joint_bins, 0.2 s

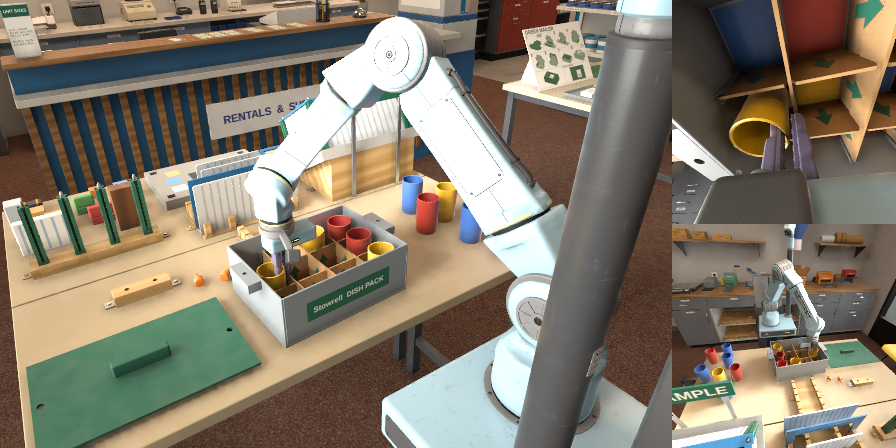R joints -9 40 21 104 -32 46 26, 523 211 90, -1 1 -100, 7 -100 -1, 8. Torso joints 512. Base. Camera -241 535 661, 75 -44 -50, -53 -85 -3

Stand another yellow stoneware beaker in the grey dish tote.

129 124 130 127 129 134 125 32 128 128 128 128
